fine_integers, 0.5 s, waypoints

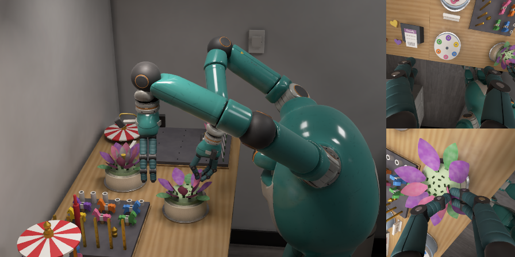R 370 -50 136, 30 -2 -96, -89 -37 -27, 0, tips 0 -7 145, 12 7 146, -12 7 146. L 489 375 440, 0 1 -100, 0 -100 -1, 126, tips 0 75 145, 12 -74 147, -12 -74 147. Base. Camera 345 1600 1148, 2 -89 -45, -100 -2 -2
37027,-4989,13647,-24543,16643,-3881,0,0,-732,14518,1152,655,14641,-1152,729,14621,48874,37524,44037,-31329,9,50,12610,0,7514,14545,1151,-7406,14654,-1152,-7406,14654,0,0,0

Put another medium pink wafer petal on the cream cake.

37362,-5837,12783,-24002,16561,-2470,0,0,-454,14382,1151,438,14572,-1151,497,14532,48881,37469,44028,-31322,8,61,12610,0,7515,14544,1151,-7407,14654,-1152,-7406,14654,1,15,2
